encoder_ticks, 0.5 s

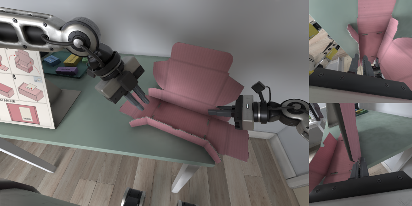R joints 31 53 -46 98 -66 48 -69, 448 -125 36, 19 87 -45, 98 -22 0, 2. L joints 109 56 -113 127 -74 50 -57, 355 103 131, 4 -49 -87, 86 -42 28, 14. Torso joints 324. Base. Head 12 50. Camera 115 16 433, 63 13 -77, 21 -98 0
2396,2646,1523,3165,1298,2598,1262,2,3293,2688,757,3491,1204,2619,1399,14,324,0,0,2048,2185,2617

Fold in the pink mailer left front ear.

2394,2645,1523,3162,1297,2598,1257,0,3185,2833,707,3488,1304,2606,1367,11,324,0,0,2048,2185,2616
